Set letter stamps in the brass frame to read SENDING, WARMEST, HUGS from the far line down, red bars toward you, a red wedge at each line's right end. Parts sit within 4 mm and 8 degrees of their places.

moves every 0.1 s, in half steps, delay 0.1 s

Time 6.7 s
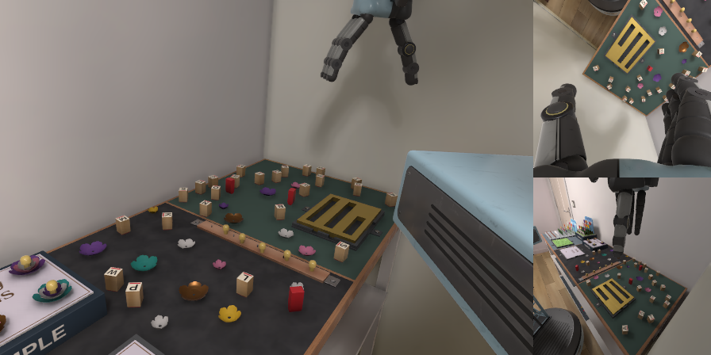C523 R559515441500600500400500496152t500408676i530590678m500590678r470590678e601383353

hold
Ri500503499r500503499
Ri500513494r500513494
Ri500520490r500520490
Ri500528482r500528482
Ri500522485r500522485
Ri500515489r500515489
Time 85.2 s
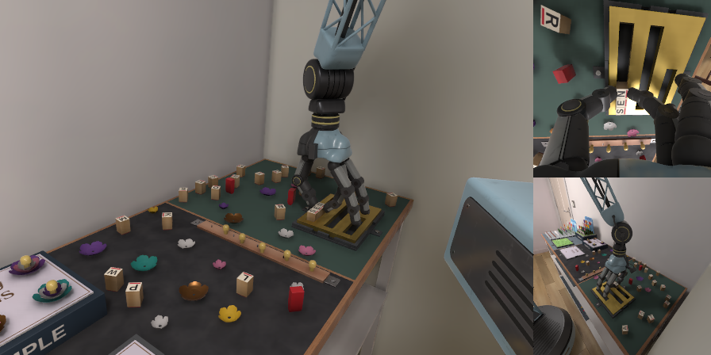C523 R540588429507600496584492447013t500481675i530595676m500517677r470594677e551424367

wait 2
Rt500511496m500482493
Rt500501500m500499500
Rt500499500m500501500
hold
Rt500499500
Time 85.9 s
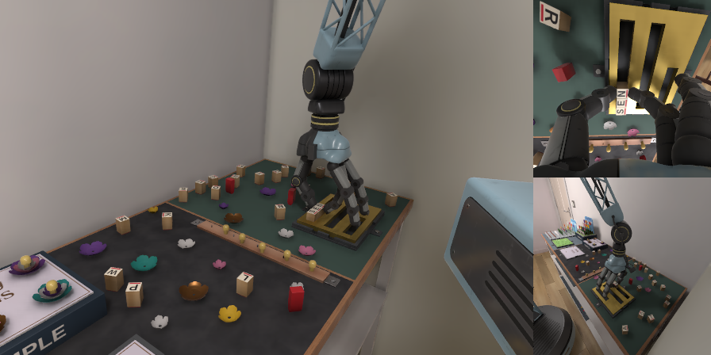C523 R539588429506600496584492447017t500479675i530595676m500520678r470594677e551424367

Rt500499500m500500499
Rt500497500m500501500
Rt500497500
Rt500497500m500501500
Rt500497500
R500492500i500512494m500502500r500513493
R500476500t500499501i500517491r500517491
R497460508500494500500t500499501i500517490m500502501r500521487
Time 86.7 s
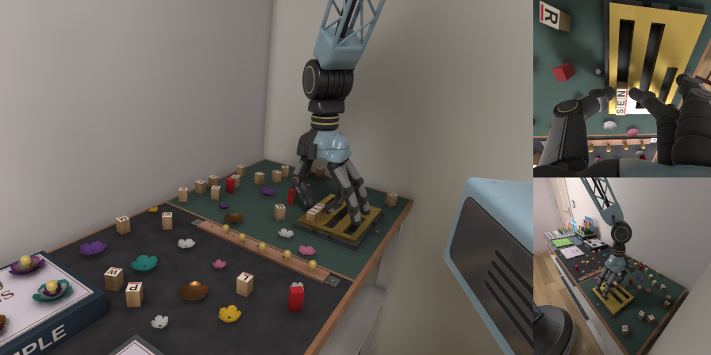C523 R539587429506600496584492447023t500475675i530600674m500522677r470600674e551424366

R491450522500484500500i500516489r500516489
R480452549498468501500i500514489r500514489
R469462575498450501500m500501500
R461476594499436503500i500506495r500506495
R457486603499430503500i500503497
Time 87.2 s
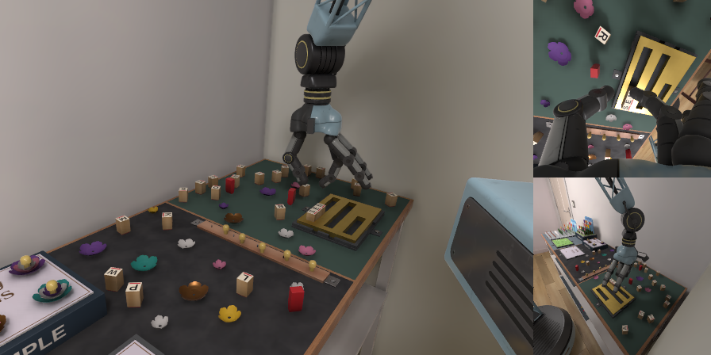C523 R534576441507600497596492474026t500474676i530622659m500524678r470622659e554422366

R456492606501428502500e521562554
R454498607501426502500i500501499r500501499
R457502603501430502500
R458506598501436502500
R463510585500444504500
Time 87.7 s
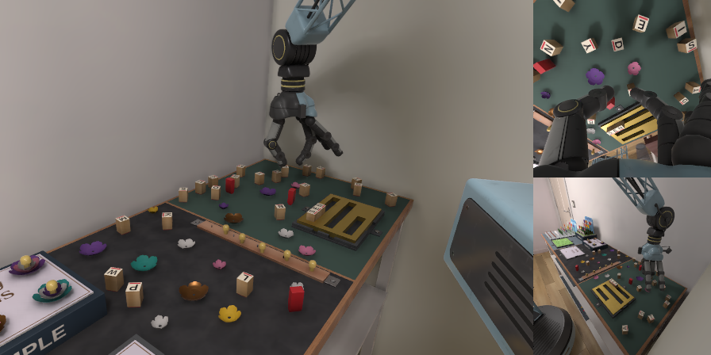C523 R523574469507600500592493539027t500474676i530624657m500524678r470624657e558439380

R472516568502454504500
R481522546501468502500
R488528520
R496524505503496501500
R502512499503500501500
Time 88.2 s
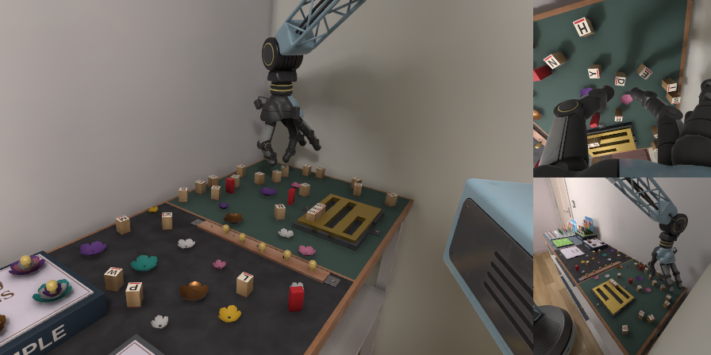C523 R517580482506600501576495565027t500474676i530624657m500524678r470624657e558458388

hold
hold
R500500500
R500508500t500498500m500501500
R497528499
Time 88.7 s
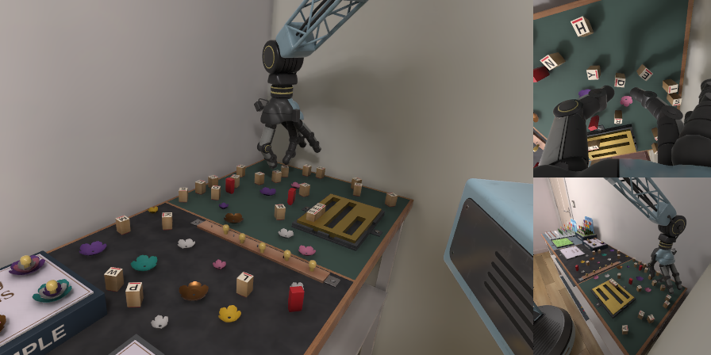C523 R517581482505600502576494565027t500474676i530624657m500524678r470624657e558458388

R496542497
R497538499
R500520500
R500508500
hold
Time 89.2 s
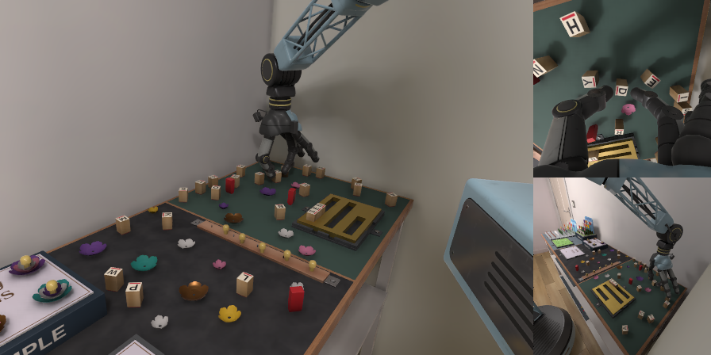C523 R517589482506600502576494565029t500473676i530624657m500525678r470624657e557463389

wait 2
Rt500503500m500496500
Rt500505500m500495500
Rm500495500
Rt500505500m500495500
Rt500505500m500495500
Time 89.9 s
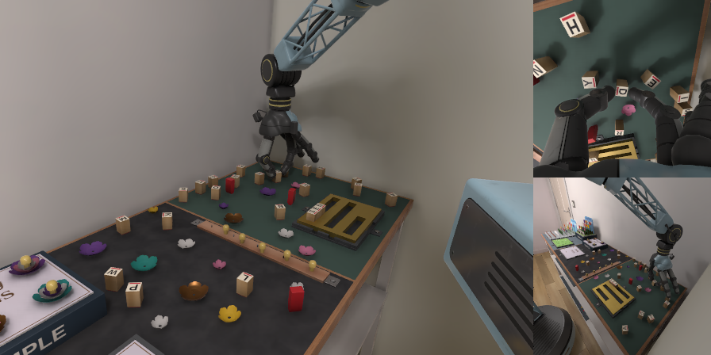C523 R517589482505600502576494565021t500476676i530624657m500520678r470624657e557463389

Rt500505500
Rt500509497i500497503m500486494r500497503
Rt500517492i500495505m500472486r500495505
Rt500519491i500493506m500469484r500493506
Rt500516493i500492506m500474488r500492506
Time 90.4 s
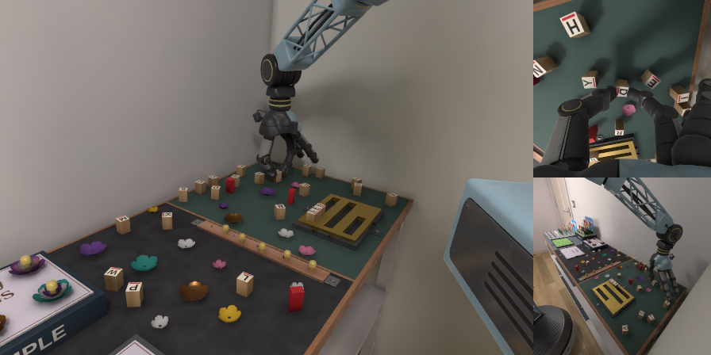C523 R517589482505600502576494565014t500480675i530622659m500517677r470622659e557463389

Rt500517493i500492506m500473488r500492506
Ri500492506m500472487r500492506
Ri500492505r500492505
R500490500i500492505r500492505
R500476500i500492505r500492505
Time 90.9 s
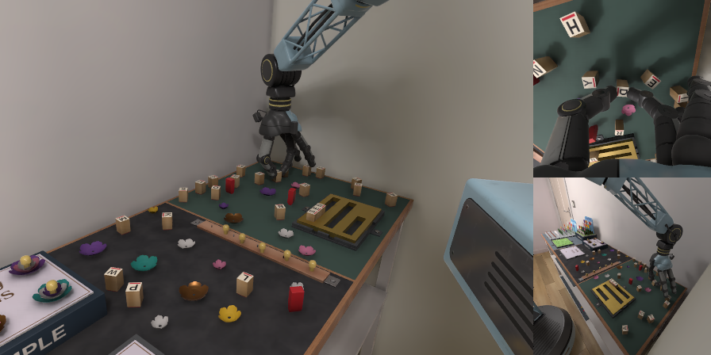C523 R517589482505600502576494565014t500480675i530609669m500517677r470609669e557463390

R504458491500492500500i500492505r500492505
R513446477500476500500i500492505r500492505
R523446461500456500500
R534460444500434500500e553412481
R539474432500422500500e565416482
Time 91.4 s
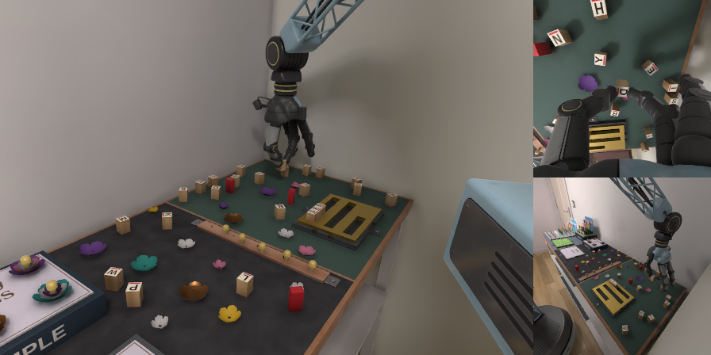C523 R520577476505600504558494581014t500480675i530599675m500517677r470599675e561451386

R541480427499420498500
R541484427499420498500
R540490430497418499500
R543492431498418501500
R543494431498420501500
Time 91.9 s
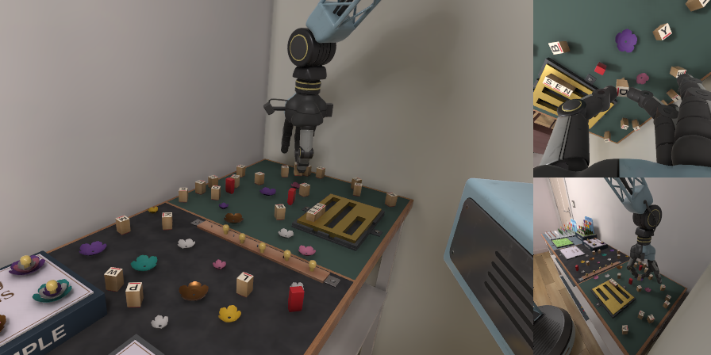C523 R530573457501600507486493599014t500480675i530598675m500517677r470598675e578430380

R542496429497420499500e577466487
R542500429499420498500e578474489
R540504434500424500500e571482490
R537512440498432501500e563492495
R525520458497450499500
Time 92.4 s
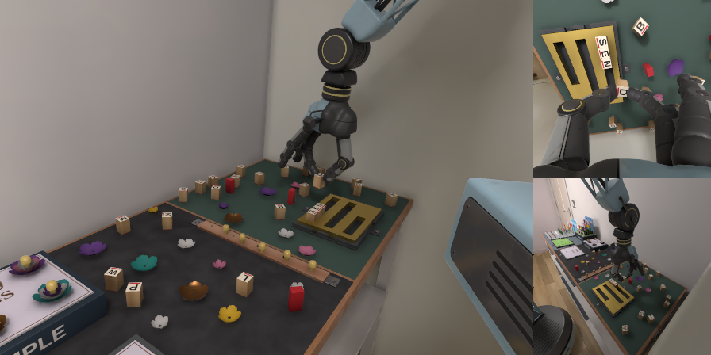C523 R541573438496600507423493563014t500480675i530598675m500517677r470598675e597421376

R514528479497476499500
R503526494
hold
hold
R503498501500500500500
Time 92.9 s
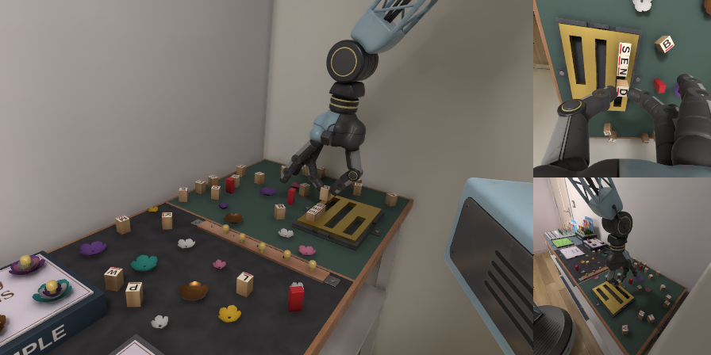C523 R543578434496600505413494550014t500480675i530598675m500517677r470598675e601423377

hold
R500500500
R500510500
R500530500
R500538500
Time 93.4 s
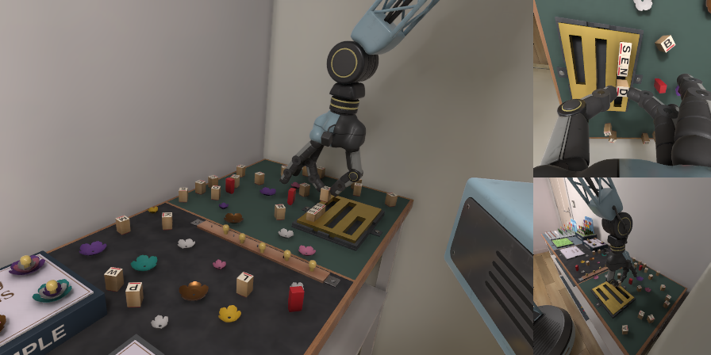C523 R544580434496600505413494550014t500480675i530598675m500517677r470598675e601423377

R498528501
R500514500
R502508499
R500506500
R499506498
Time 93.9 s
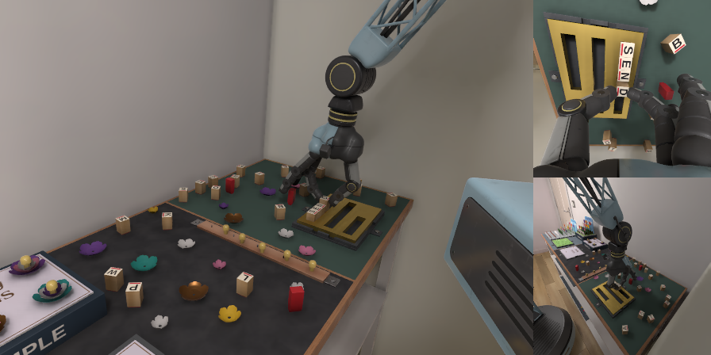C523 R544585434496600505413494550014t500480675i530598675m500517677r470598675e600427380

R499508498
R498510496
R498510496
R498506496
R499504498
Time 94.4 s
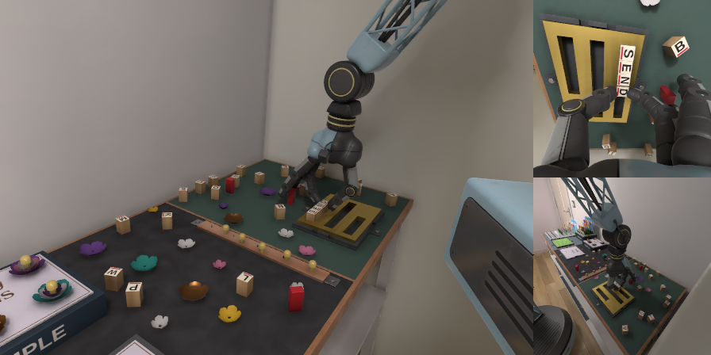C523 R543588434496600505413494550014t500480675i530598675m500517677r470598675e598428381

R499502498
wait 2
Rt500513495m500479492
Rt500505499m500493498
Rt500499500m500500501
Rm500501500
Rt500499500
Rm500500499
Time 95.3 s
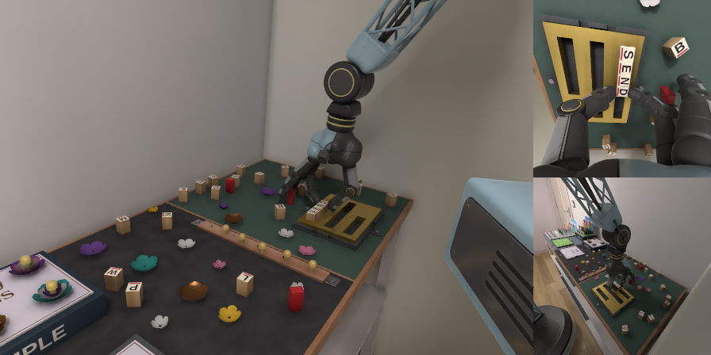C523 R543588433496600505413494550017t500479676i530598675m500519678r470598675e598428381

Rt500498499m500502499
Rt500497499
hold
Rt500498500
R500498500i500502499r500502499
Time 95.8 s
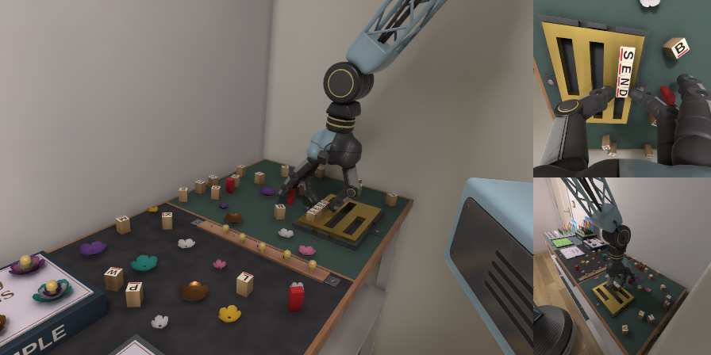C523 R543588433496600505413494550022t500476675i530598675m500521677r470598675e598428381

R500484500t500500501i500514492m500501501r500514492
R502468499i500520487r500515491
R502454499t500500501i500518488m500501501r500513491
R500450500i500513490m500501500r500507495
R498466501t500499500i500509493r500513489
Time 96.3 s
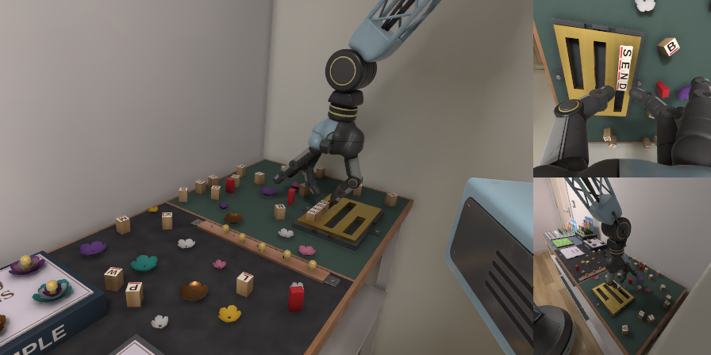C523 R543581433496600505413494550024t500475676i530617664m500522678r470611668e599424378

hold
Ri500503497
Ri500503497
Rt500501500m500498500r500506495
Rm500499500
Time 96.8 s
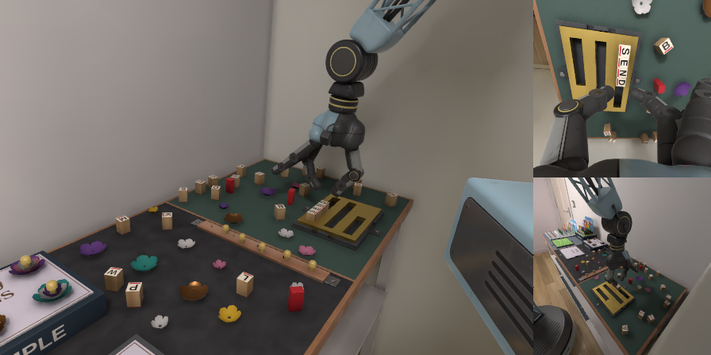C523 R543578433496600505413494550025t500475676i530621660m500523678r470619662e600422377

Rt500506498i500502498m500490497r500503497
Rt500501500i500503497m500499500r500503497
Rt500501500m500499500r500502498
Rt500508498i500502498m500489497r500501499
Rt500500501i500504496m500501501r500504497
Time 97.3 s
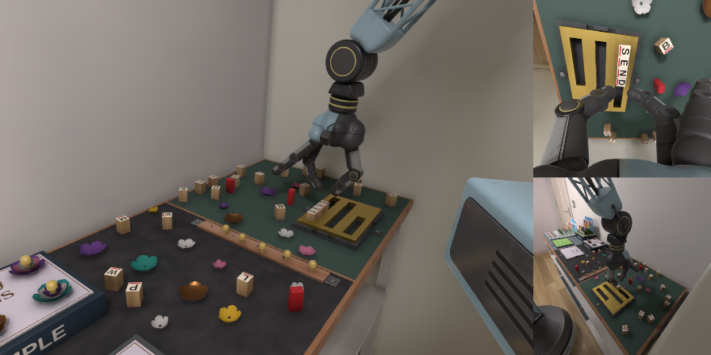C523 R543578433496600505413494550019t500477675i530620661m500519677r470621660e600422377

Rt500501500i500504496m500497500r500503497
Rt500497501i500503497m500507502r500504496
Rm500504501r500502498
Rt500499501i500503497
Ri500503498m500511501r500493506
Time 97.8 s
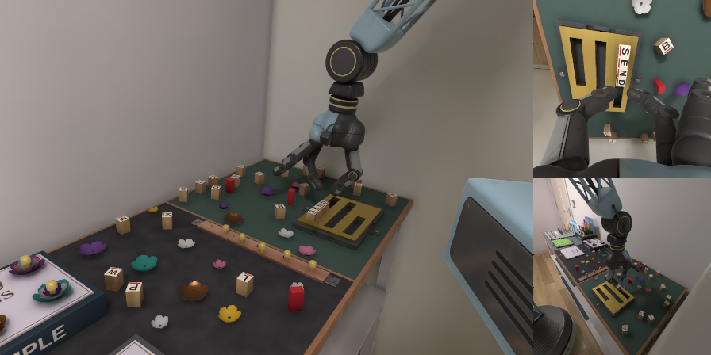C523 R543578433496600505413494550017t500478675i530618663m500519678r470624657e600422377

Ri500495504m500510500r500485512
Ri500494504m500510500r500485512
Ri500485511m500509500r500484511
Ri500484510r500483510
Ri500483510r500483509
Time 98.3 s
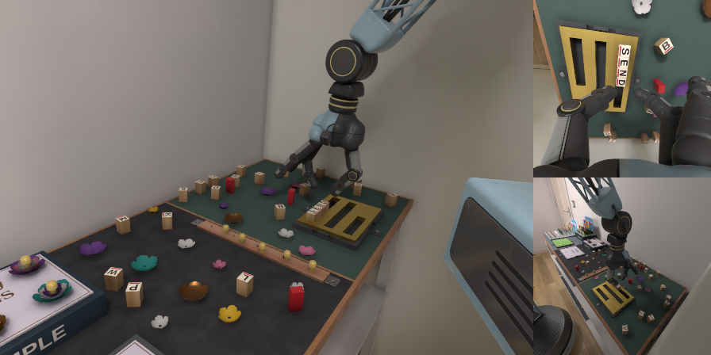C523 R543578433496600505413494550030t500478676i530610669m500531678r470607670e600422377

Ri500483509r500483508
Ri500483508r500482507
Ri500482507r500482506
Ri500482506r500482506
Ri500481505r500482505
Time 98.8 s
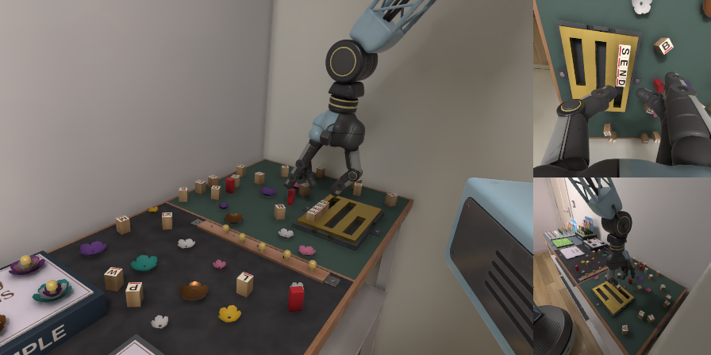C523 R543578433496600505413494550033t500478676i530579685m500534678r470581682e600422377

Ri500481504r500481504
Ri500481503r500481503
Ri500481502r500481502
Ri500481501r500481501
Ri500481500r500481500
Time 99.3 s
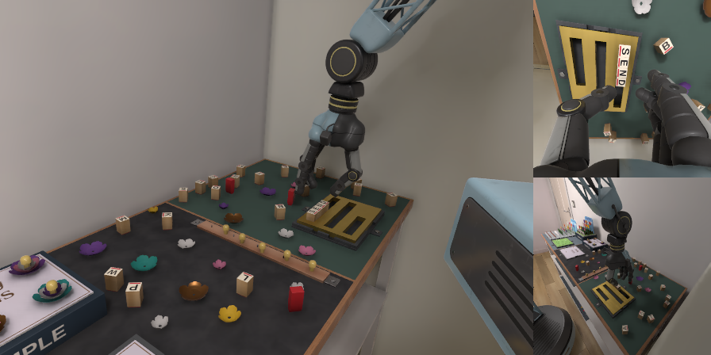C523 R543578433496600505413494550033t500478676i530550690m500534678r470553687e600422377

Ri500481499r500481499
Ri500483499r500481498
Ri500487498r500482497
Ri500491498r500482496
Ri500494498r500482495
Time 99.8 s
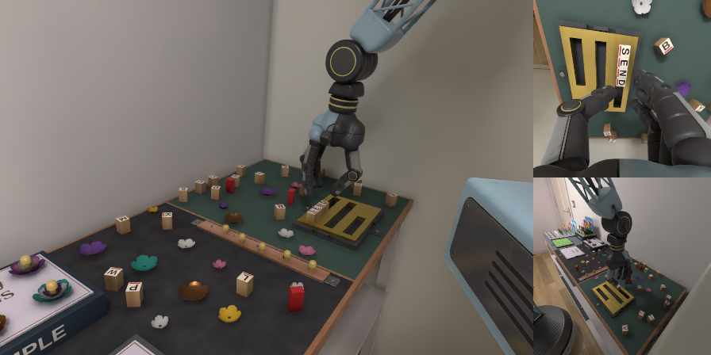C523 R543578433496600505413494550033t500478676i530525689m500534678r470525685e600422377

Ri500494498r500483495
Ri500494498r500483494
Ri500494498r500485493
Ri500495498r500488494
Ri500496498r500492495
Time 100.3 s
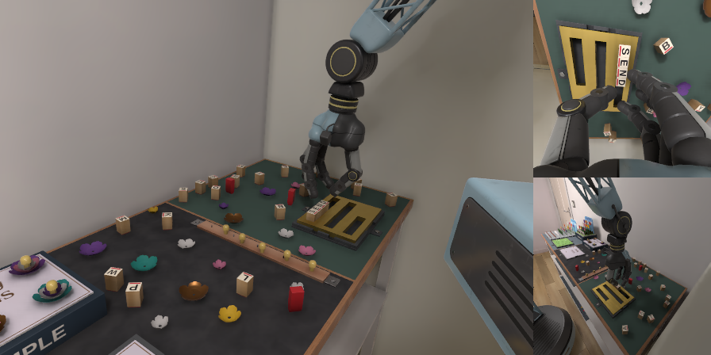C523 R543578433496600505413494550032t500478676i530516686m500534678r470500677e600422377

Ri500496498r500494495
Ri500496497r500495496
Ri500496497r500496496
Ri500496497r500496496
Ri500495497r500497496
Ri500495497r500497496
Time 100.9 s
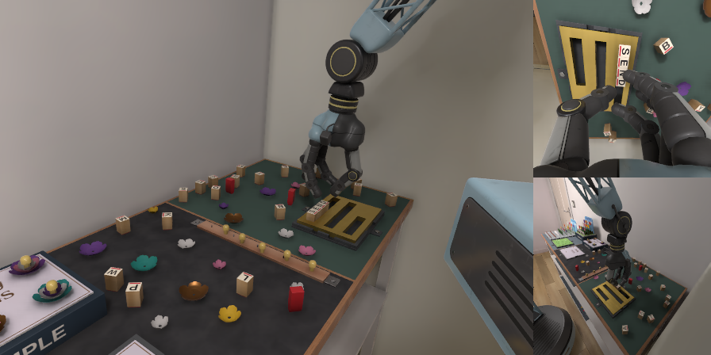C523 R543578433496600505413494550033t500478676i530509682m500534678r470491669e600422377

Ri500495497r500497496
Ri500496497r500497495
R501496502i500496497r500497495
R500476513502508499500i500496496r500497495
R498452530504518498500i500497496r500498495e499482485
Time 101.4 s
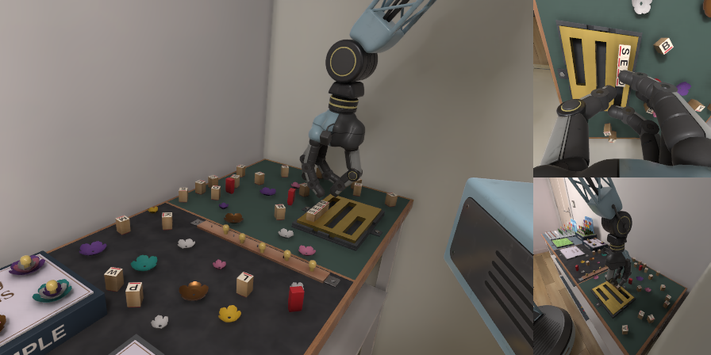C523 R543578433496600505413494550033t500478676i530502677m500534678r470486662e600422377

R494440557507534496500i500497496r500498495
R493442582509548495500i500496496r500498495
R488446603511558490500i500496496r500498495
R488450612511564487500i500496496r500498495
R487454615511566487500i500496496r500498495
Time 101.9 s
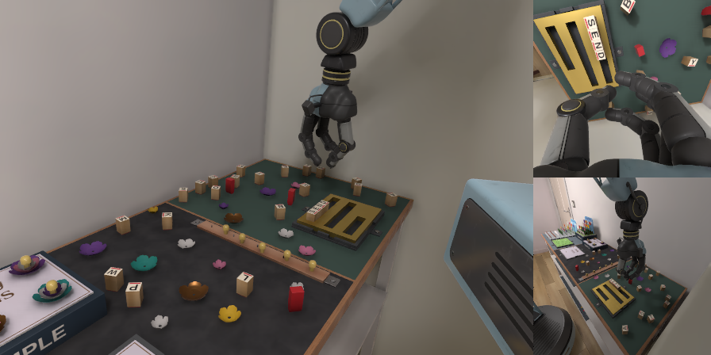C523 R542564451503599512435493576033t500478676i530496671m500534678r470482655e592419374

R490460611509564486500i500497496r500498495
R491468599507556487500i500497496r500498495e435562531
R490478586505548488500i500497496r500498495e443570534
R496482579505544488500i500497495r500499495e446576535
R495490568503538489500i500497495r500499495
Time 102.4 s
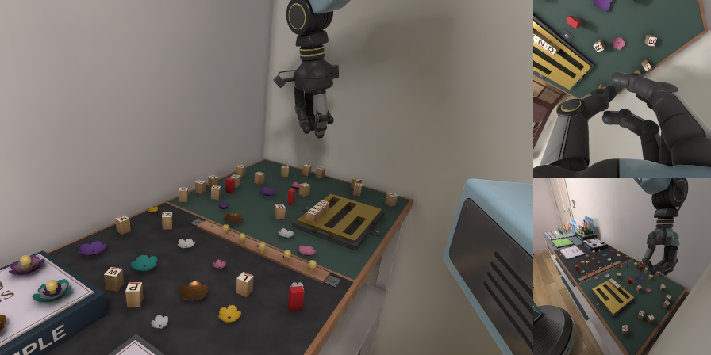C523 R540553479521597511484493598033t500478676i530491665m500534678r470480647e575433381

R495504556503530492500i500497495r500499495
R500514547501524493500i500498495r500499495
R499516546501522493500i500498496
R501516545502522495500
R500536531502516495500
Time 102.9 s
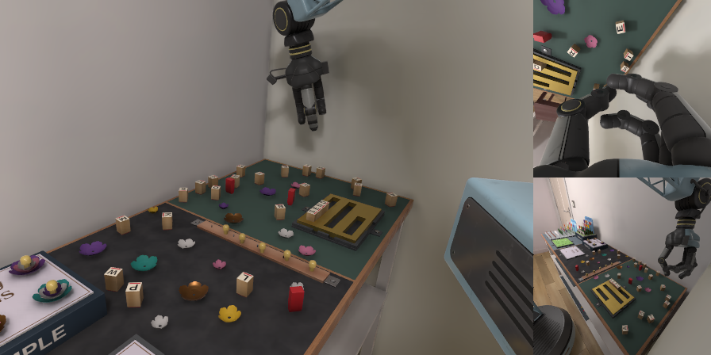C523 R539554494530595504512492599033t500478676i530487657m500534678r470478639e564456389

R502558517501508497500
R501562506
R502546504502500499500
R502524499
R500510500
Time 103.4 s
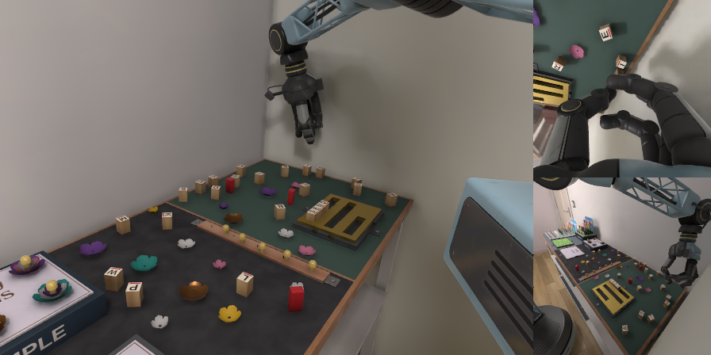C523 R539566498532595502520491598033t500478676i530487656m500534678r470478639e560473393

R500502500
hold
hold
R500516500
R499536498
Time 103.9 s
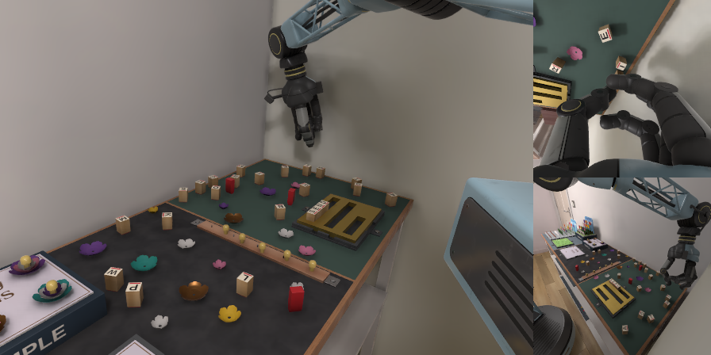C523 R539567498532595502520491598033t500478676i530487656m500534678r470478639e560473393

R499558498
R500568500
R500570500
R500566500
R500550500
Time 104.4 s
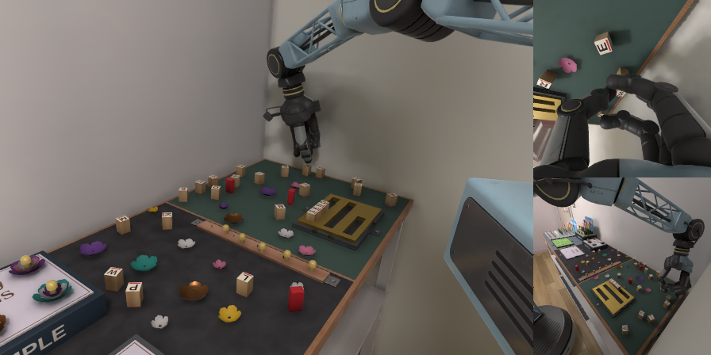C523 R539582498532595502520491598033t500478676i530487656m500534678r470478639e559483394

R502534499
R502518499
hold
R500500500
hold
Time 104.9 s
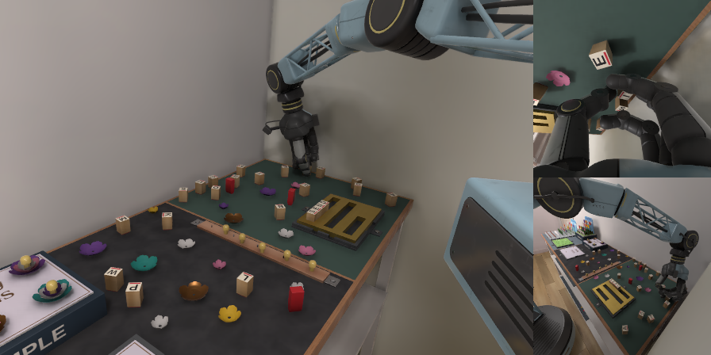C523 R539590498532595502520491598033t500478676i530487656m500534678r470478639e558489395

Rm500494500
Rm500491502
Rm500491501
Rm500490500
Rm500488499
Rm500488498
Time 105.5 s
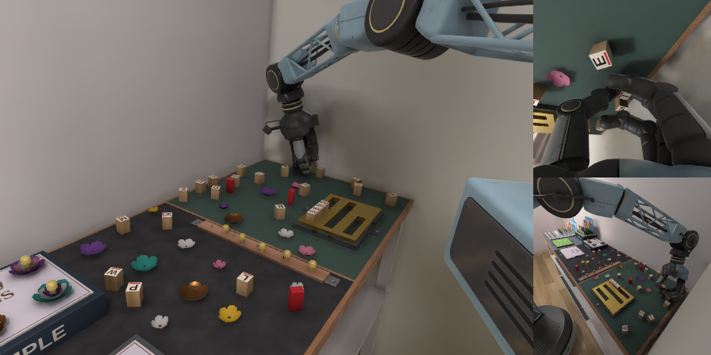C523 R539590498532595502519491598022t500478676i530487656m500523679r470478639e558489395

Rm500488498
Rm500487497
Rm500487496
hold
Rt500504499m500490497
